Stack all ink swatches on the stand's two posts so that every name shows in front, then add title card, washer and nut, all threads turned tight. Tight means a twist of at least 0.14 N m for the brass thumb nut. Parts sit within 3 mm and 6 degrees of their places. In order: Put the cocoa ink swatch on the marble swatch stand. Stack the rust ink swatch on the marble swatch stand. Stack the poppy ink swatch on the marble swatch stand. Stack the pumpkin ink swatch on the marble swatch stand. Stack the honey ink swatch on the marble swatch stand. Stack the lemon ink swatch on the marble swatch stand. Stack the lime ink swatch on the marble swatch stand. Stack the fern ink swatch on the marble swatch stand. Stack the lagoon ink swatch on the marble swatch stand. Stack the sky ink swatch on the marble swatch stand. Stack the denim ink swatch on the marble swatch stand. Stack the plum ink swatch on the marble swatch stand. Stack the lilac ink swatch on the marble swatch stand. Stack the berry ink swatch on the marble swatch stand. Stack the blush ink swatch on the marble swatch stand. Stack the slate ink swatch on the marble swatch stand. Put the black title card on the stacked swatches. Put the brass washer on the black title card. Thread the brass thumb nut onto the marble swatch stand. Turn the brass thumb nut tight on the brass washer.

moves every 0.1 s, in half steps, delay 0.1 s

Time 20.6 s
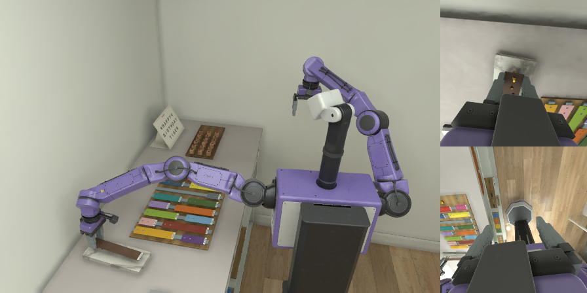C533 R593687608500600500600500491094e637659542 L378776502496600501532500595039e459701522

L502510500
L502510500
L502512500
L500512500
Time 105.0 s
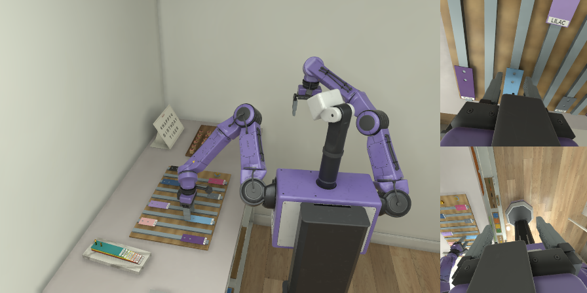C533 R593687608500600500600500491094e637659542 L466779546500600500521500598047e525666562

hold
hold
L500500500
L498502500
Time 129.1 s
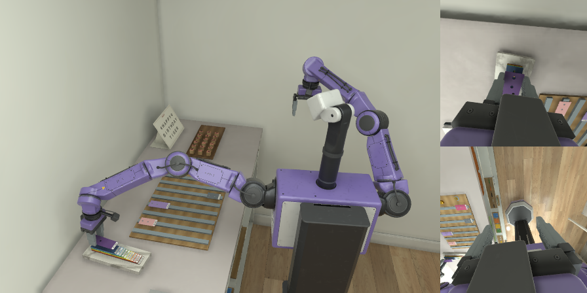C533 R593687608500600500600500491094e637659542 L379772502493600502531500595039e461695523

L498510500
L500510500
L502510500
L502510500
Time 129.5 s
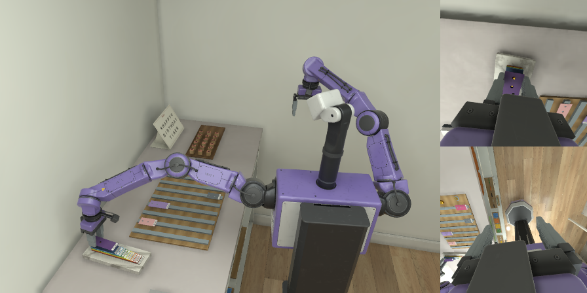C533 R593687608500600500600500491094e637659542 L379774502493600502531500595039e461696522

L500508500
L496504500
L494502502
hold
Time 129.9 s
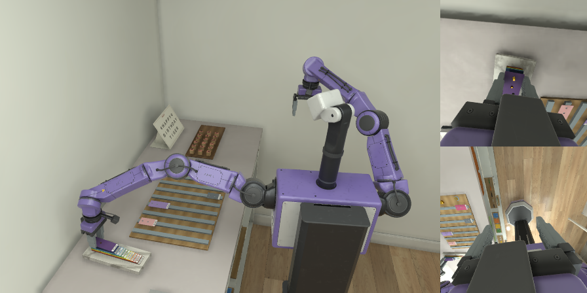C533 R593687608500600500600500491094e637659542 L379775502493600502531500595039e460697522

L498504500500500498500
L500508500498500494500
L500512500497500490500
L500512500497500488500
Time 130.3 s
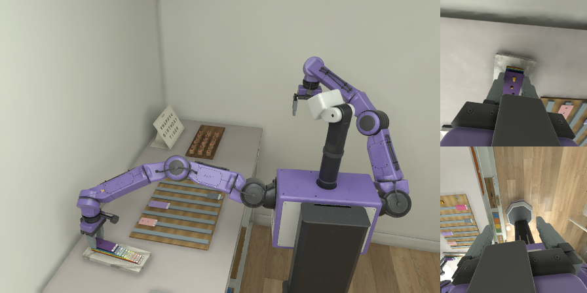C533 R593687608500600500600500491094e637659542 L378776502495600501531500595039e460699521

L502512500498500492500
L500510500
hold
L500502500
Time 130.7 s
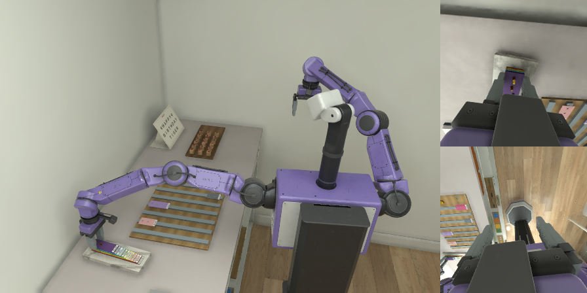C533 R593687607500600500600500491094e637659542 L379778502500600500531500595039e459703519

hold
hold
L500500500500500500510
L502500500500500500508
hold
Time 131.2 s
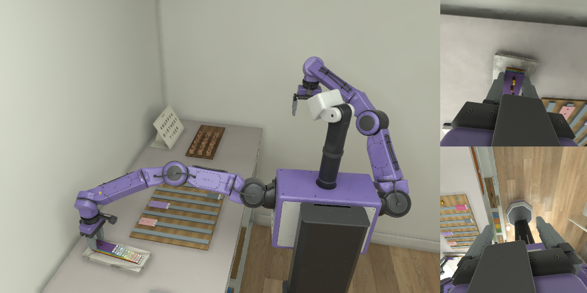C533 R593687608500600500600500491094e637659542 L378778502500600500531500595049e459703519

hold
L500494500
L500476500
L502458504
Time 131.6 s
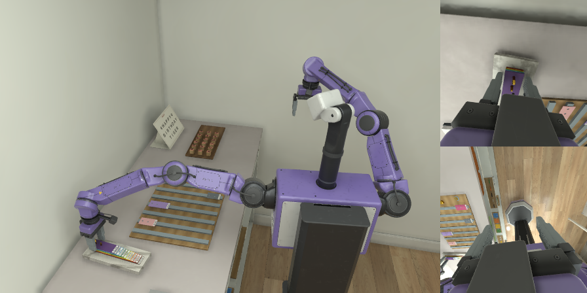C533 R593687608500600500600500491094e637659542 L379778502500600500531500595047e459703519

L515450523e514460533
L534454548500498500500
L552466579
L567482601500496500500
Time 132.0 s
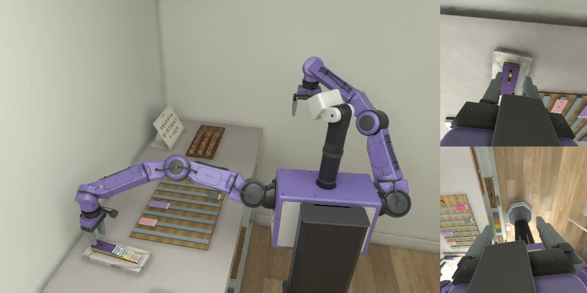C533 R593686607500600500600500491094e637659542 L380771505500600500531500595047e461697523

L576492612500496498500
L580498616500494498500
L578500616500494498500e566458579
L578500614500494498500e568466575
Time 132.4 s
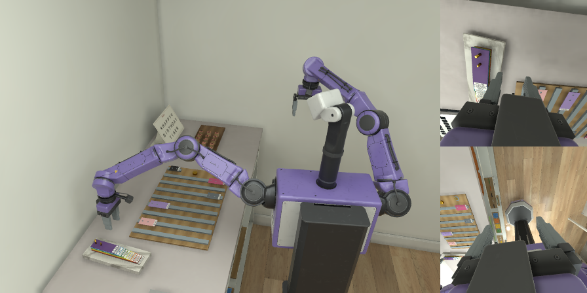C533 R593687608500600500600500491094e637659542 L392768523499600500528500596047e470685538

L578500614500494498500e568472569
L578500616500492498500e569474563
L576502614e569478557
L576506614502494500500e567486553
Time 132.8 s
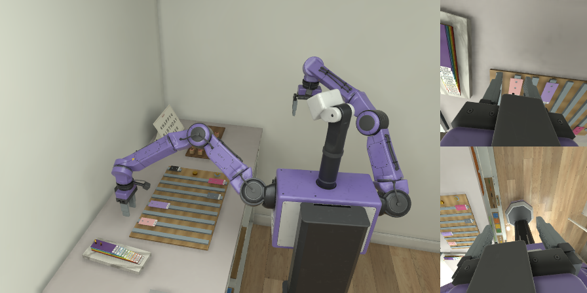C533 R593687608500600500600500491094e637659542 L404768540500600500525500597047e482679550

L574514612502494500500
L571526607
L556544583500496498500
L539554556
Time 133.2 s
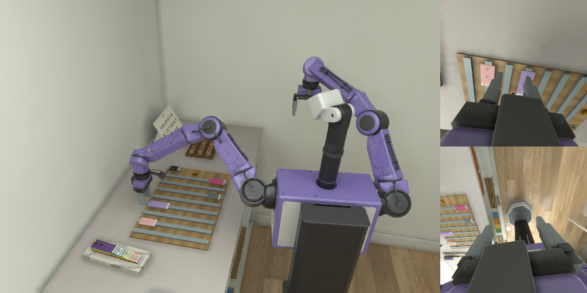C533 R593687608500600500600500491094e637659542 L418771562499600500521500598047e493678559

L519550529
L507536512
L502520502
hold
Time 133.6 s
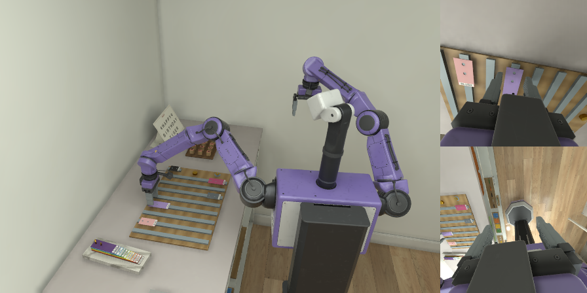C533 R593687608500600500600500491094e637659542 L423778569500600500520500598047e495681563

hold
L500498500
hold
L498502500
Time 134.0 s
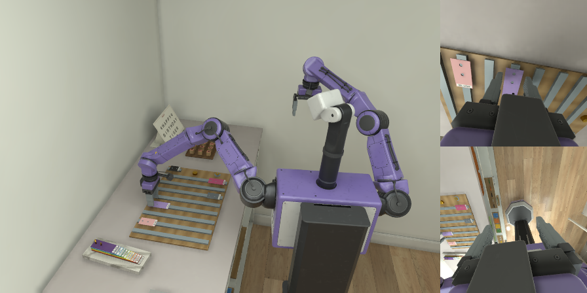C533 R593687608500600500600500491094e637659542 L423780569500600500520500598047e494682563

L500510500
L500518500e498514506
L500522500
L500520500
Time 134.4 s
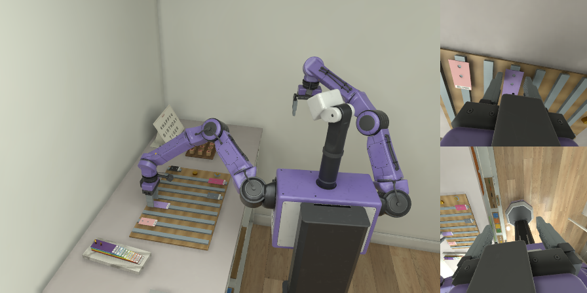C533 R593687608500600500600500491094e637659542 L423782569500600500520500598047e494682563

L500514500
hold
hold
L502500500500500500487
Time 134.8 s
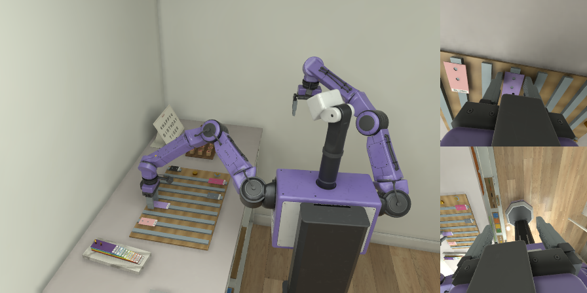C533 R593687608500600500600500491094e637659542 L423784569500600500520500598047e493684563

hold
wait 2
L500500500500500500494
L500486500
L500468498
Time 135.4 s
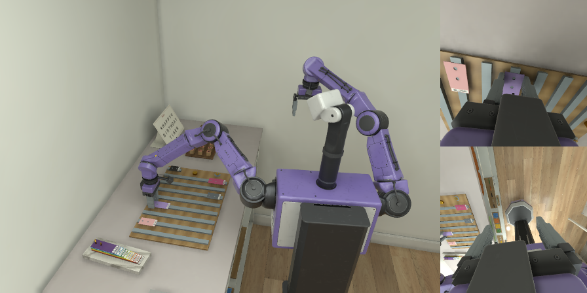C533 R593687608500600500600500491094e637659542 L423784569500600500520500598039e493684563

L491442486
L480420469500500502500
L463420442500502502500e493466472
L448438417500504502500e474476465
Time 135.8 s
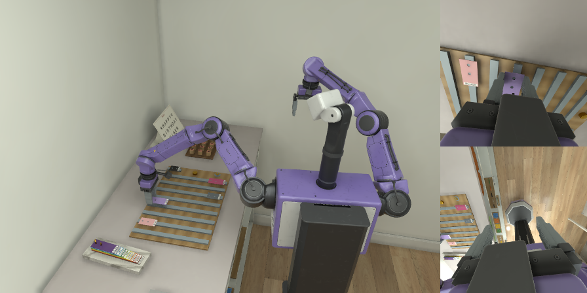C533 R593687608500600500600500491094e637659542 L422776568500600500520500598039e494680562

L435464399500504502500e454492460
L428486391500504504500e444502455
L426496388500506504500e440510453
L428500387502506504500e439514449
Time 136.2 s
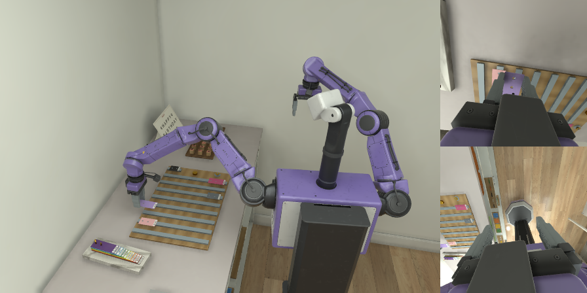C533 R593687608500600500600500491094e637659542 L410768550498600501523500597039e488677555

L428500387502506506500
L430500387500506506500
L428500387500508506500
L428500387500506506500
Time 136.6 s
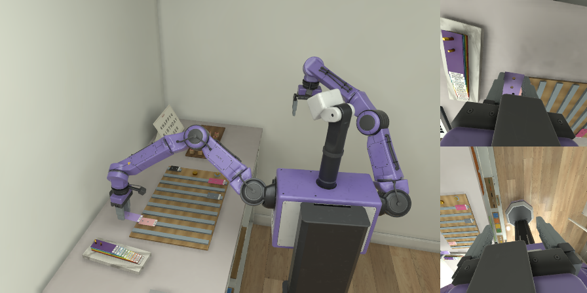C533 R593687608500600500600500491094e637659542 L398768531496600502527499596039e477680545

L428500387500506506500
L428500389500504506500
L435502399500504504500
L442506413500504504500
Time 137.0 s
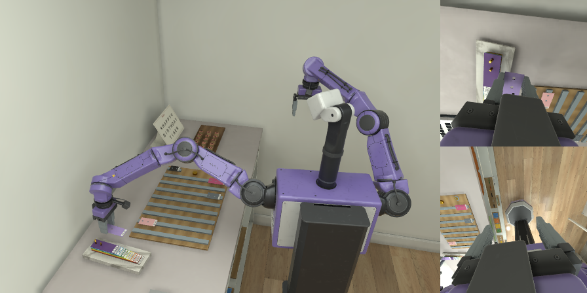C533 R593687608500600500600500491094e637659542 L386768512494600502530500595039e467686533

L459512440
L478518467
L493516488
L500510498
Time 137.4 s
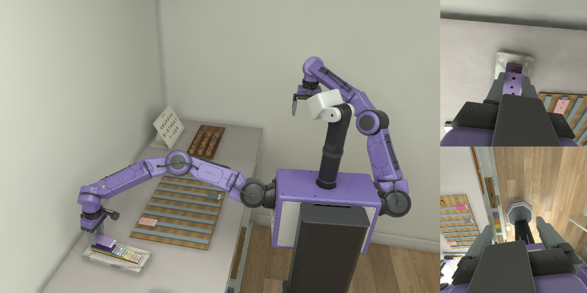C533 R593687607500600500600500491094e637659542 L379770501493600503532500595039e461694523

hold
hold
L500500500
hold
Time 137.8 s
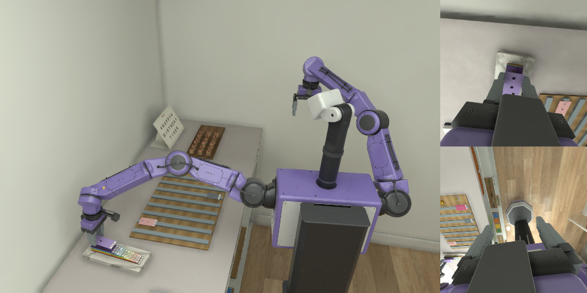C533 R593687608500600500600500491094e637659542 L379771501492600502531500595039e461694523

L498502502
L496504502
L494508502
L496510502
L498510500
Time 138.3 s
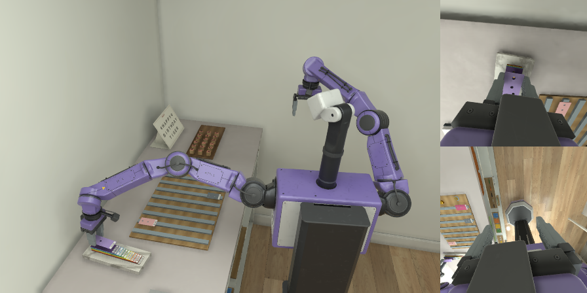C533 R593687608500600500600500491094e637659542 L379772502492600502531500595039e461695523

L500510500
L502510500
L500510500
hold
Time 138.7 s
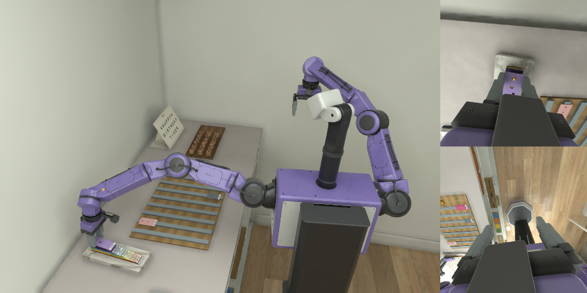C533 R593687608500600500600500491094e637659542 L378774502492600503531500595039e460696522

L496504500
L496502502
L496502502500500498500
L498506500498500494500
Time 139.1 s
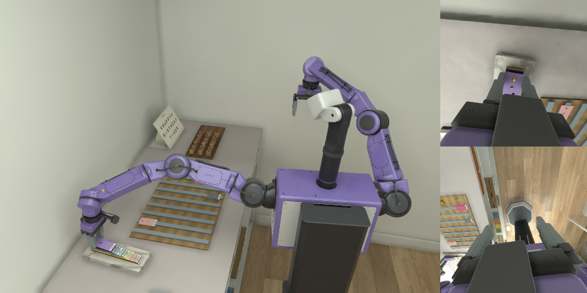C533 R593687607500600500600500491094e637659542 L378775502493600502531500595039e460697522

L500508500497500490500
L500510500497500490500
L500510500497500490500
L500510500
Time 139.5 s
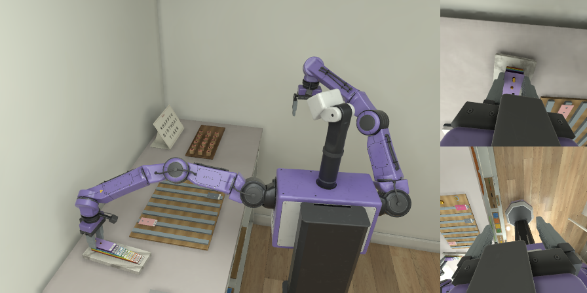C533 R593687608500600500600500491094e637659542 L378776502497600501531500595039e459701520

hold
hold
L500502500
hold
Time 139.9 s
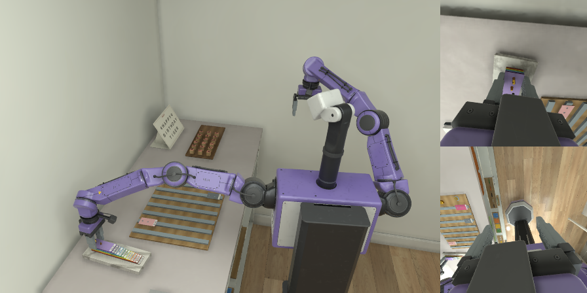C533 R593687608500600500600500491094e637659542 L378777502500600500531500595039e458703518

hold
L500500500500500500510
L500500500500500500508
hold
hold
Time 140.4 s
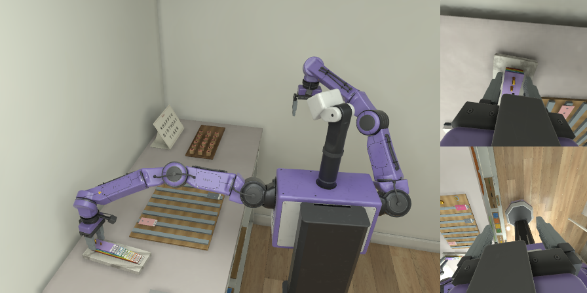C533 R593687608500600500600500491094e637659542 L378777502500600500531500595047e458703518

L502488500
L502468500
L513452511
L534450534e527436553
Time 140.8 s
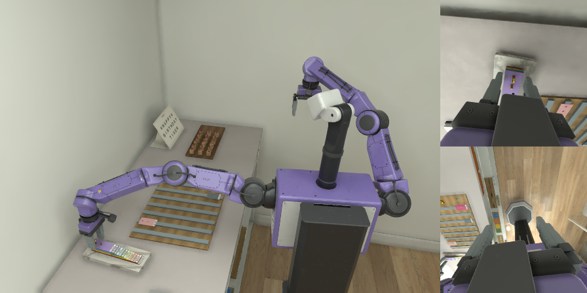C533 R593687608500600500600500491094e637659542 L378775502500600500531500595047e459702518

L559460561
L584476584500498500500
L597490597
L603498601
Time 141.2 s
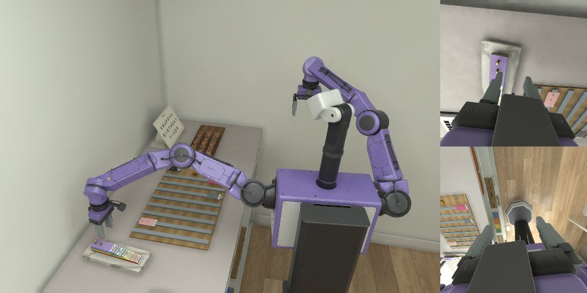C533 R593687607500600500600500491094e637659542 L386769510500600500531500595047e464690529

L603500601500498498500
L603500601500496498500e584450580
L603500601e586458574
L603500601500496498500e590464568
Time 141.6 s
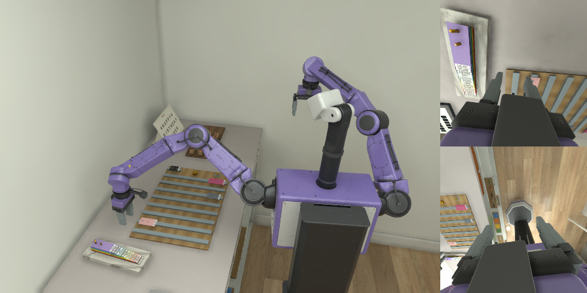C533 R593687607500600500600500491094e637659542 L405768529499600500529500596047e478678544

L603500601e591468557
L603498601500496498500e593472551
L601498601e594476545
L601498601500496500500e594480539
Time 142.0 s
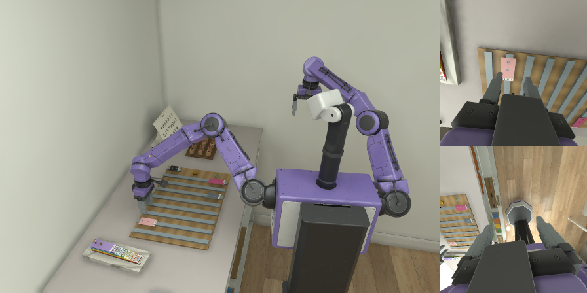C533 R593687608500600500600500491094e637659542 L423768546500600500527500596047e493673555

L601500601502496500500e594484533
L601500601502496498500e594488529
L601498601502496498500
L601498601500496498500
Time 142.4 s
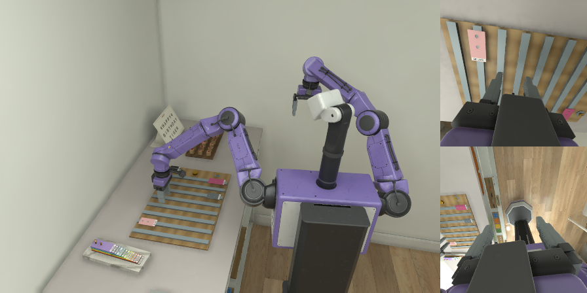C533 R593687608500600500600500491094e637659542 L440769564499600500525500597047e510670562

L601498603
L601500601500496500500
L601500601e583506510
L601500601502496498500e579510508
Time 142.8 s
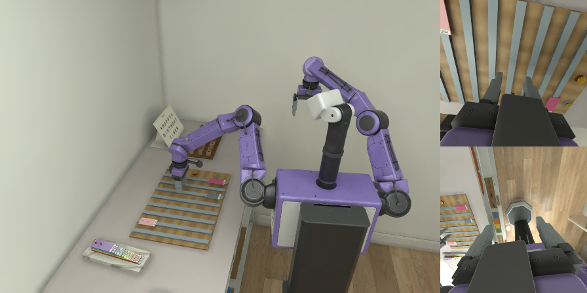C533 R593687608500600500600500491094e637659542 L457768581499600500523501597047e525669565

L601500601e572514506
L601502601502496498500
L599508599
L599518599
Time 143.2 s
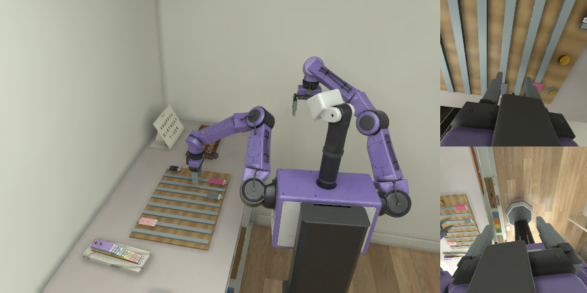C533 R593687608500600500600500491094e637659542 L474769598500600500521500598047e538671566

L587534588500498500500e541534514
L567550567e527540521
L542556542e513538521
L519548519e501526516
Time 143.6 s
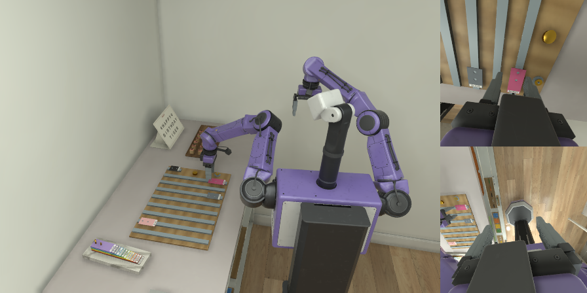C533 R593687608500600500600500491094e637659542 L488775612500600499520501598047e546676568

L504530506e496514508
L500514500e496506504
Le498502500
hold
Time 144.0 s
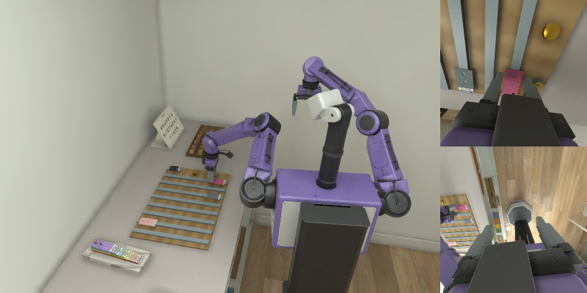C533 R593687608500600500600500491094e637659542 L489780614500600500520500598047e546680570

hold
hold
L500508500
L500518500
L502524500
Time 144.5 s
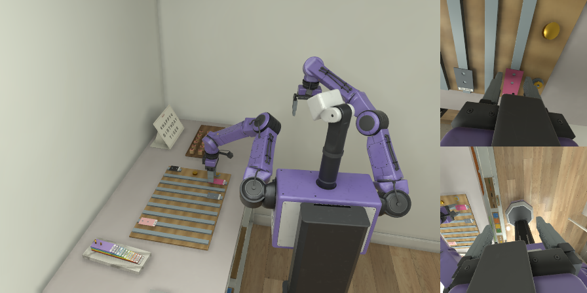C533 R593687608500600500600500491094e637659542 L490780614500600500520500598047e546680570

L500522500
L500514500
hold
hold
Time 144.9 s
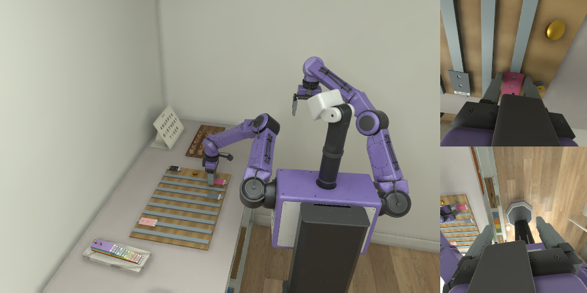C533 R593687608500600500600500491094e637659542 L490784614500600500520500598047e545682571

hold
L500500500500500500487
hold
hold
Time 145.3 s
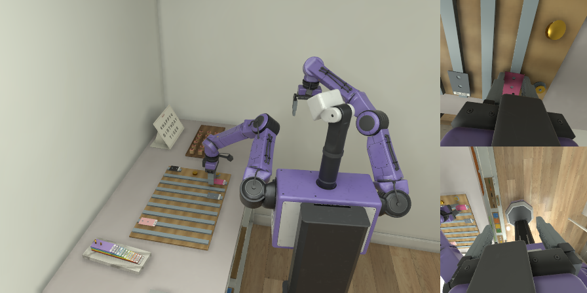C533 R593687608500600500600500491094e637659542 L490784614500600500520500598039e545682571

hold
L500488500500500500494
L500468498
L489440489e507470482
L473418471e505456474
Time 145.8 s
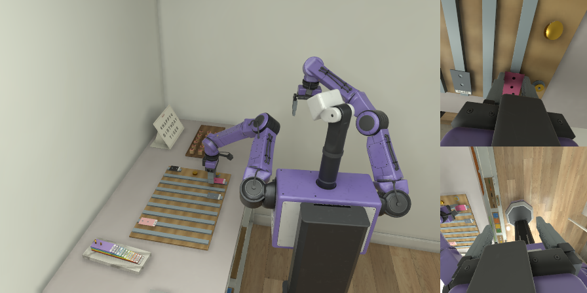C533 R593687608500600500600500491094e637659542 L490781614500600500520500598039e545681571

L449418446500502500500e493454474
L428438426
L411466410500502500500
L403486403500502502500
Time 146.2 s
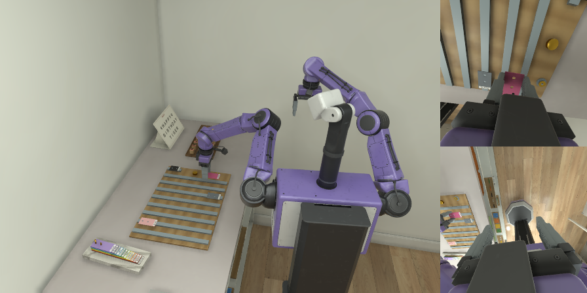C533 R593687607500600500600500491094e637659542 L481769604500600501521500598039e544674566

L401496401e444484495
L401500399500502504500e440490497
L403500399500504504500e434494497
L403500401e428492496
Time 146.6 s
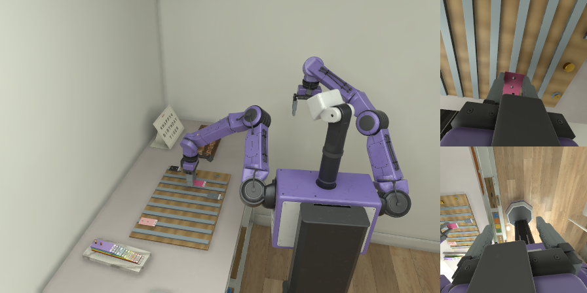C533 R593687608500600500600500491094e637659542 L464768588499600501522499598039e534670565

L403500399498504502500e421494492
L401500401e417498490
L401500401500504504500e415500484
L401500401e415502480
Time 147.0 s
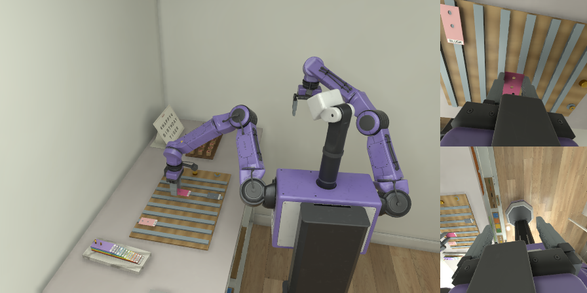C533 R593687608500600500600500491094e637659542 L447768571498600501524500597039e521668564

L403500401500504504500e413506476
L403500399500504504500e411510472
L401500401500504504500
L401500401500504504500
